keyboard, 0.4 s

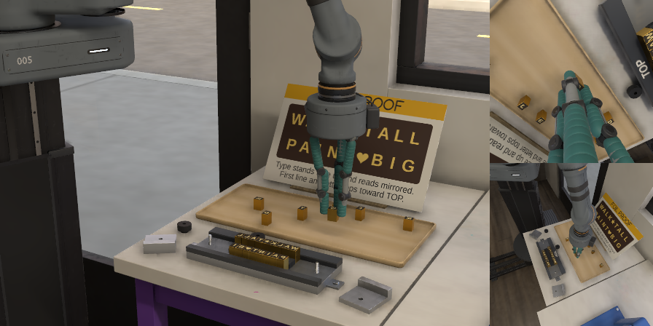R 156 518 1222, 2 100 0, -42 1 -91, 20. Camera 587, 0 34 94, 100 1 0

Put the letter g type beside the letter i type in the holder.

> a87 r1 s30 q36 x4
